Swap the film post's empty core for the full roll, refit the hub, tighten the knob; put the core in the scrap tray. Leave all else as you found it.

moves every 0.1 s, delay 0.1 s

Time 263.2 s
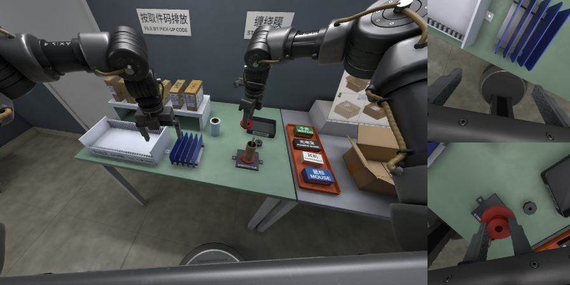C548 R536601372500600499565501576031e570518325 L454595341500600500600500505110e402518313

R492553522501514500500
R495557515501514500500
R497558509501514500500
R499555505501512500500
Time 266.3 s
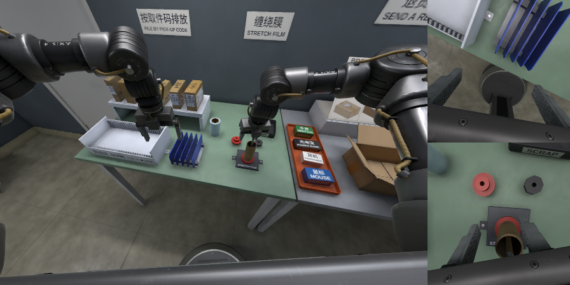C548 R542614359499595531600500504060e598527323 L454595342500600500600500505110e401518313

R504520489e497504502
R501528497
R501521500
R501509500
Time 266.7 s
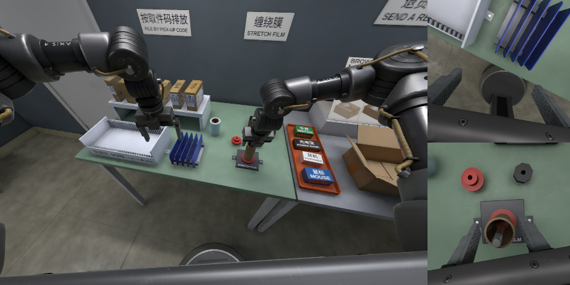C548 R544621355501594535600500496060e597530324 L454595342500600500600500505110e402518313

hold
hold
R499499500500500500480
hold
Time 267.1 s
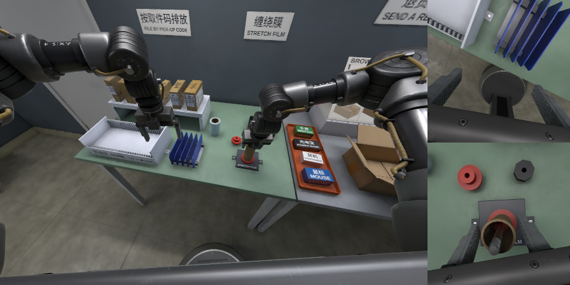C548 R544622355501594534600500497060e597531324 L454595342500600500600500505110e402518313

hold
hold
hold
hold
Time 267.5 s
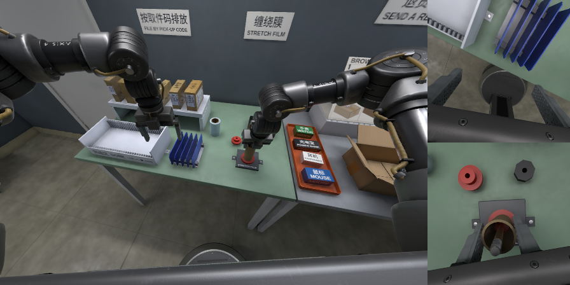C548 R544622355501594534600500497043e597531324 L454595342500600500600500505110e402518313

hold
R500500500500500500495
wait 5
R500489500
R500476500
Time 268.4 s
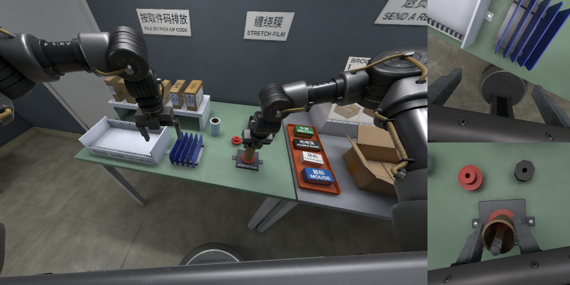C548 R544622355501594534600500497043e597531324 L454595342500600500600500505110e402518313

R500460500e502469491
R500451499e499457487
R500446499e499452483
R500446499e500456482
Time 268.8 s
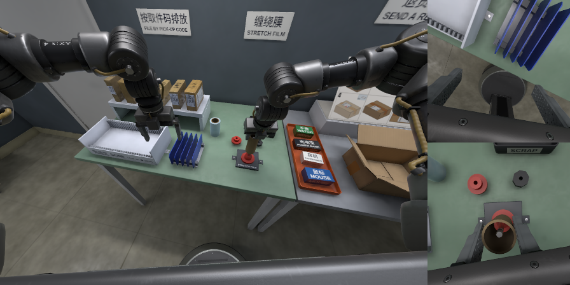C548 R544605355501594535600500497043e598520320 L454595342500600500600500505110e402518313

R500451499e498459481
R501457502e498465482
R505472510e500480488
R511488521e504496496
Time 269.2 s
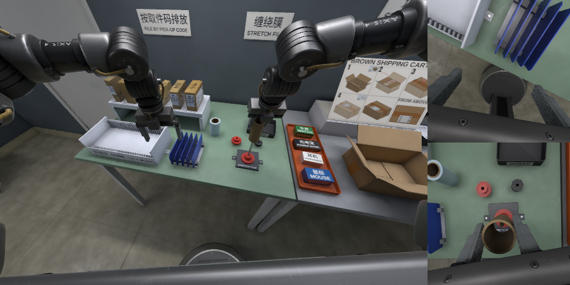C548 R544586356501594534600500497043e598501312 L454595342500600500600500505110e402518313

R519504534
R524515543
R525521547
R525523546
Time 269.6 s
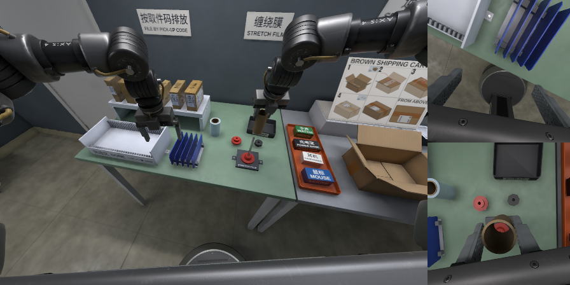C548 R553590371501594534600500497043e600507314 L454596342500600500600500505110e401518313

R525524546
R524525545
R524526545
R524528545
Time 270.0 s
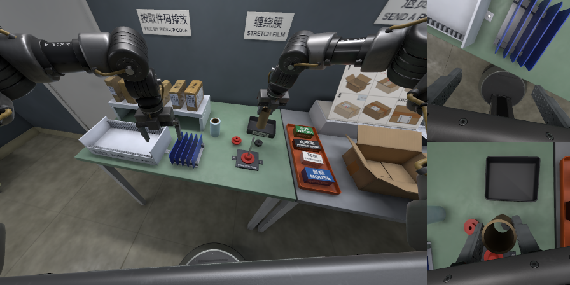C548 R562600390501594534600500497043e598517320 L454596342500600500600500505110e402518313

R524529545
R522528542
R518524534
R513520525e484529510
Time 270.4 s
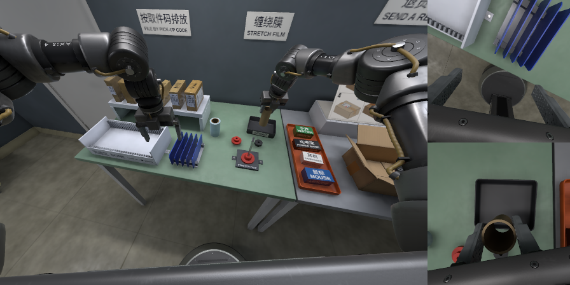C548 R571610406501594534600500497043e590529325 L454596342500600500600500505110e402518313

R507512513
hold
R500500500
hold
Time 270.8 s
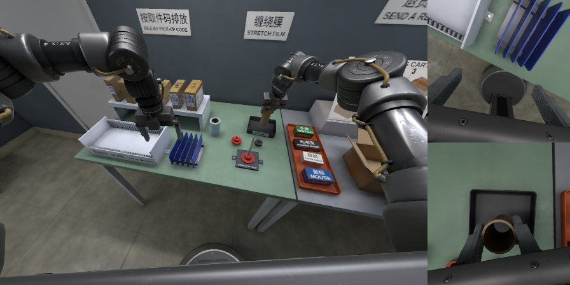C548 R573613409501594534600500497043e588534327 L454595342500600500600500505110e401518313

hold
hold
R500509500
R501519500
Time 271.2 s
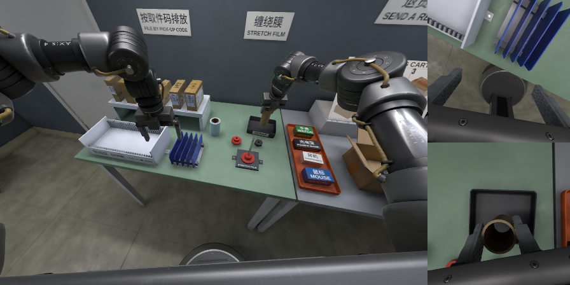C548 R573614409501594534600500497043e588534327 L454595342500600500600500505110e402518313

R502529500
R502531501
R501524500
R500512500
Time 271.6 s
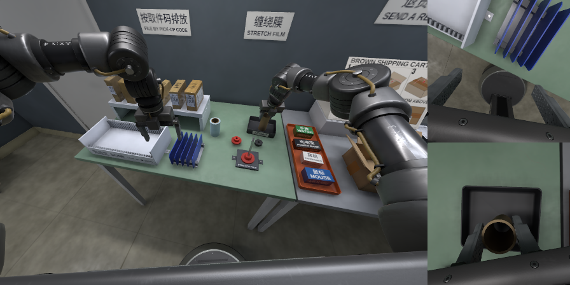C548 R574625410501594534600500497043e588540328 L454595342500600500600500505110e402518313

hold
hold
R500500500
hold
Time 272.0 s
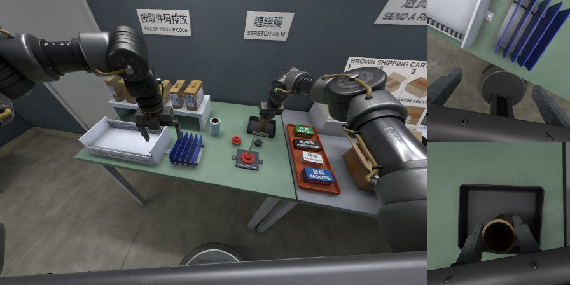C548 R574626410501594534600500497043e588542328 L454595342500600500600500505110e402518313

hold
R500500500500500500517
hold
hold
hold
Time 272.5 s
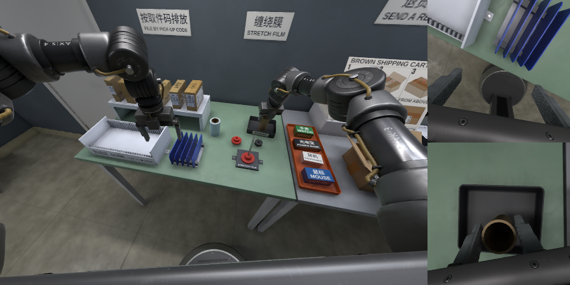C548 R574626410501594534600500497060e588542328 L454595342500600500600500505110e402518313

R500496500
R499490500500499500500
R499482500500497500500
R500477499500496500500
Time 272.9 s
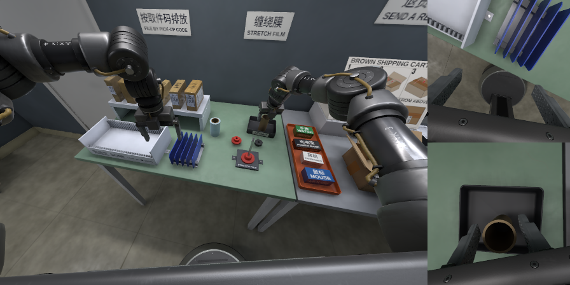C548 R574624410501594534600500497060e588540328 L454595342500600500600500505110e402518313

R493476498500496500524
R480477498500495500500
R463482497500493500500
R450487496500492500500
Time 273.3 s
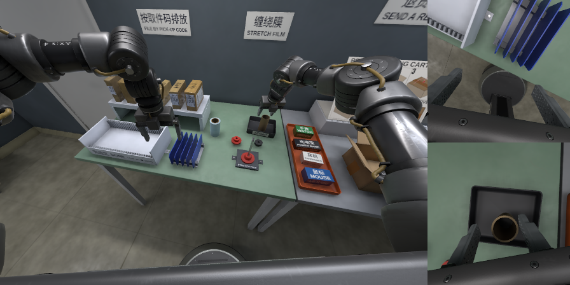C548 R569615409498594534600500504072e586534327 L454595342500600500600500505110e401518313

R443492495500491500500
R441495495500491500500
R441497494500491500500
R441499494500491500500
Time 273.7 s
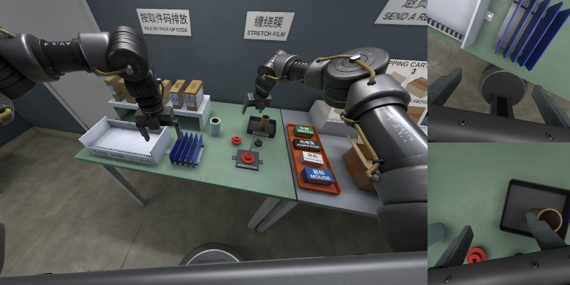C548 R546612407494594534599500516084e574532329 L454595342500600500600500505110e402518313

R441500495500490500500
R441501495500490500500
R442501495500491500500
R441503494500491500500
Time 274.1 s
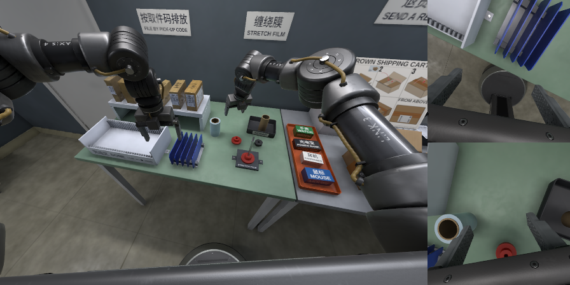C548 R523612405490594533596500529084e558534329 L454595342500600500600500505110e402518313

R448505495500492500500
R458506496500493500500
R473505498500496500500
R488503499
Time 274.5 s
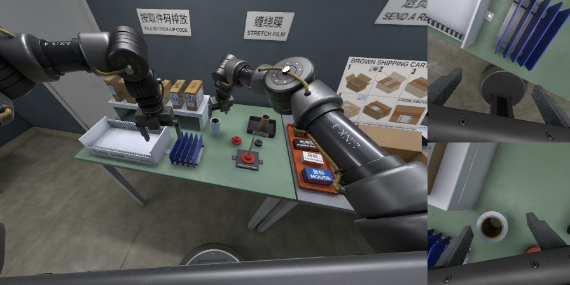C548 R504614403487594531592500539084e542538327 L454595342500600500600500505110e402518313

hold
hold
hold
R501509499
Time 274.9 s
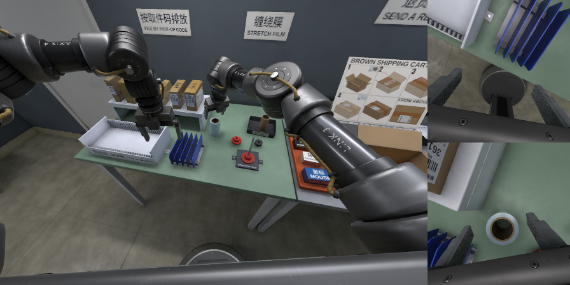C548 R502614403487594531592500540084e541539327 L454595342500600500600500505110e401518313

R501519499500500500492
R502528499
R502529500
R501523499
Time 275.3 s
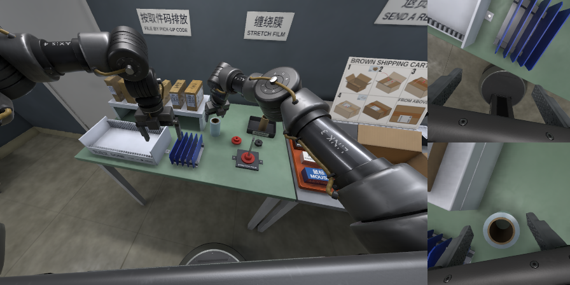C548 R502622403487594531592500540084e541545327 L454595342500600500600500505110e402518313

R501513499
hold
hold
R500500500
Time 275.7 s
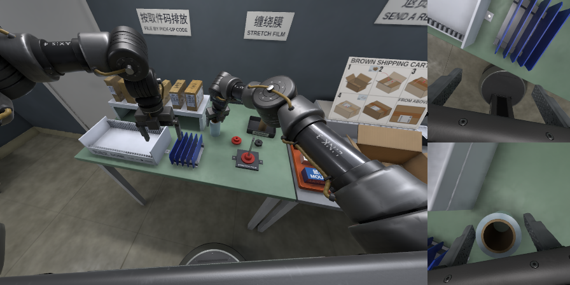C548 R502627403487594531592500540076e541547327 L454595342500600500600500505110e402518313

R500500500500500500478
hold
hold
hold
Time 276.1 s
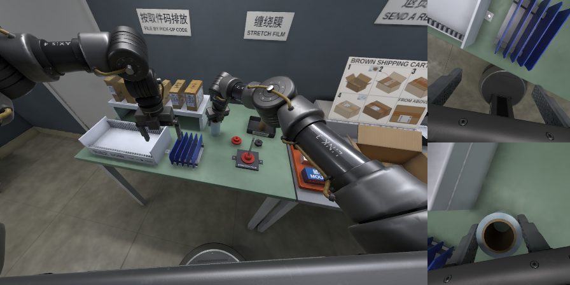C548 R502627403487594531592500540059e541547327 L454595342500600500600500505110e402518313

hold
R500500500500500500494
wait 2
R500488499
R502475497
R507460493
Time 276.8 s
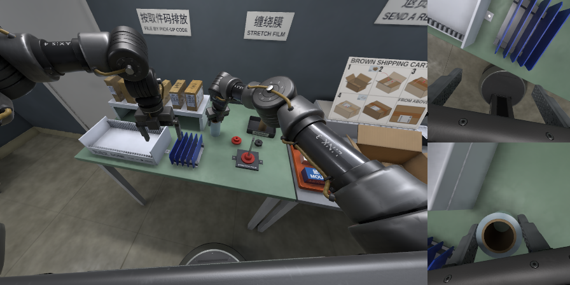C548 R502625403487594531592500540059e543544327 L454595341500600500600500505110e402518313

R512453486500501500500e535455501
R518451479
R523456473
R526461469499501501500
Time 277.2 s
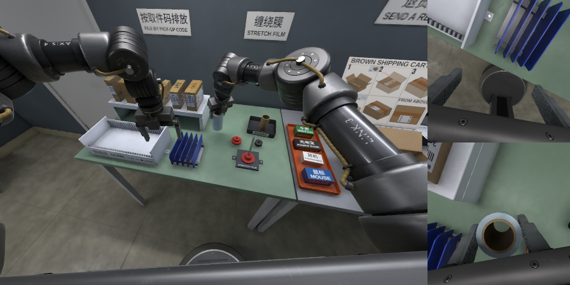C548 R507609398487594532592499539059e554530328 L454595342500600500600500505110e402518313

R528465467
R530469465499501500500
R531471463
R532474461500501500500
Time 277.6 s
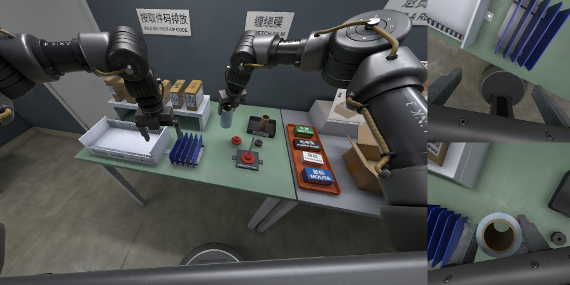C548 R519594383487594532593500538059e578515324 L454595342500600500600500505110e402518313

R532477460
R534481460499501500500e542481480
R534483460
R533487461499501499500
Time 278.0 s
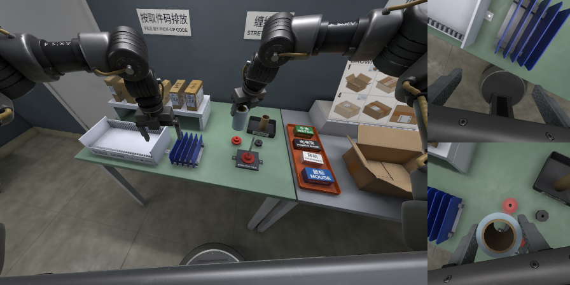C548 R530586370487594533593500537059e592509318 L454595342500600500600500505110e402518313

R530492464
R521501474499501500500
R512507485
R505508495
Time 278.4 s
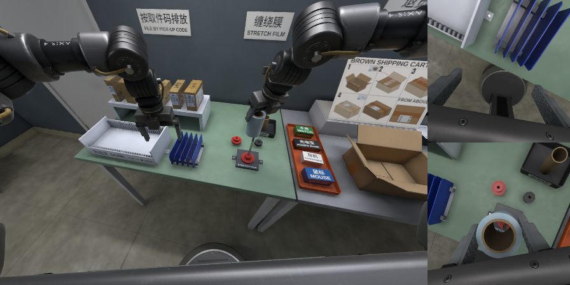C548 R542583356488594533593500536059e606506311 L454595342500600500600500505110e401518313

R501504499
hold
hold
hold
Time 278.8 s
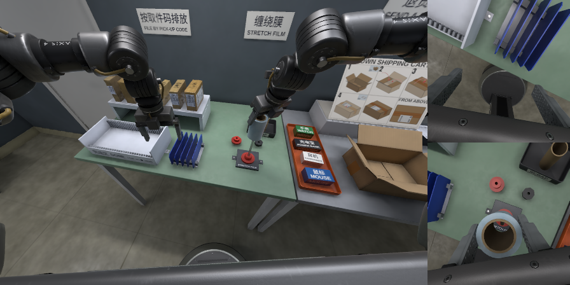C548 R543584355488594532593500536059e607507310 L454595341500600500600500505110e402518313

hold
R501510501
R501521501
R501532500
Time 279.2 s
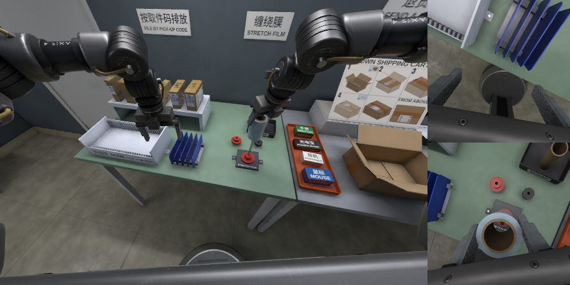C548 R543587355488594532593500536059e607509312 L454595342500600500600500505110e402518313

R501536500e499519510
R501544500e498524512
R500549499
R500549499
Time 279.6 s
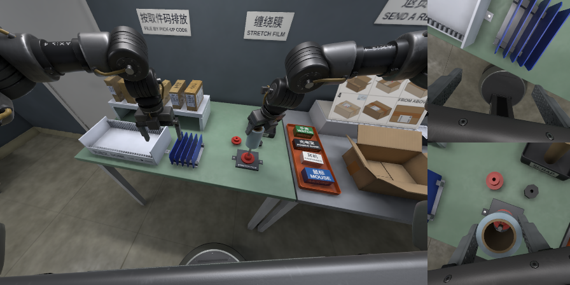C548 R543600355488594532593500536059e607516315 L454595342500600500600500505110e402518313

R500543500
R500533500
R500524499
R500514499
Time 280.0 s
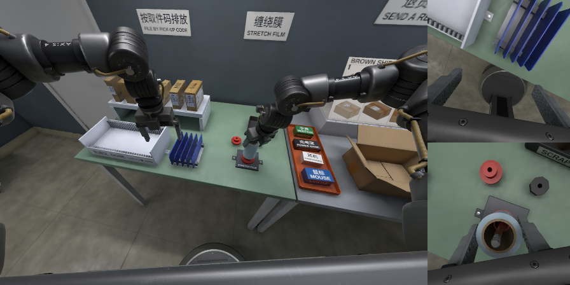C548 R543619355487594532593500536059e606530320 L454596341500600500600500505110e401518313

R501508500
R501503500
hold
hold
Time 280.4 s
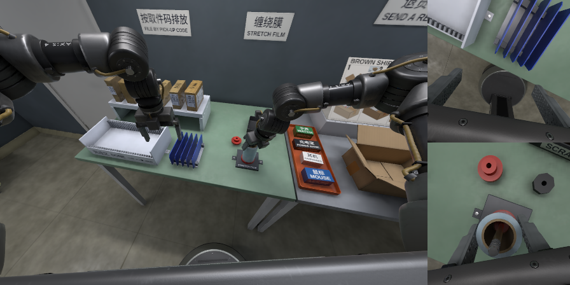C548 R543622355487594532593501536059e606532320 L454596342500600500600500505110e402518313

R501501500500500499515
hold
hold
hold
hold
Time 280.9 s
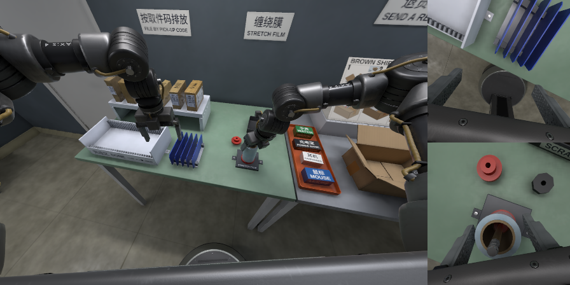C548 R543622355488594532593500536074e606532320 L454596342500600500600500505110e402518313

hold
R500496500
R500489500
R500481500
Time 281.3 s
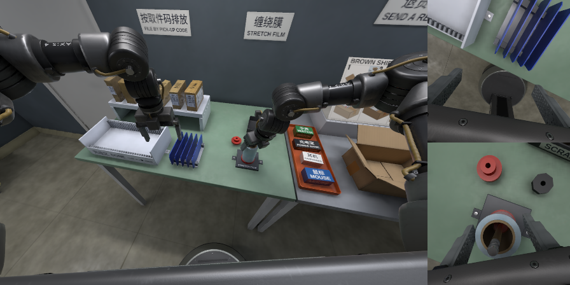C548 R543621355488594532593500536074e606530320 L454596342500600500600500505110e402518313

R500477499e500481495
R497482505498498499500
R493494514495493498500
R489506523493489497476
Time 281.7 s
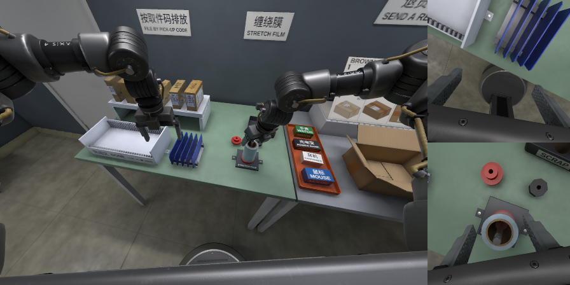C548 R542614358488595529592500539074e604525320 L454595342500600500600500505110e402518313

R487514529491486496500
R487518531490484495500
R487518530491484494500
R488519529491484493500
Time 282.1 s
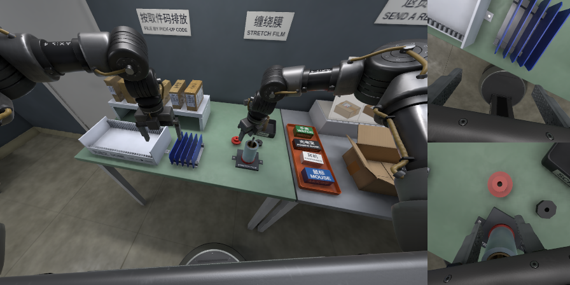C548 R537620369490599514582500557050e590529325 L454595341500600500600500505110e402518313

R488520530492484492500
R489521528493485493500
R491520524494487494500
R495514516496491495500
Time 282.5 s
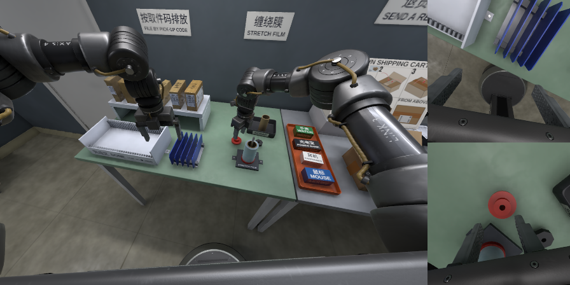C548 R533629380498600501568501573050e567536330 L454595342500600500600500505110e402518313

R498507507499495497500
hold
hold
hold
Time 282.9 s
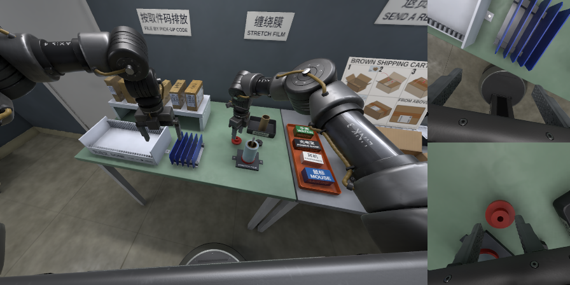C548 R532630382500600500565500576050e560538330 L454595342500600500600500505110e402518313

R502514501
R502526501
R502525500
R501513501
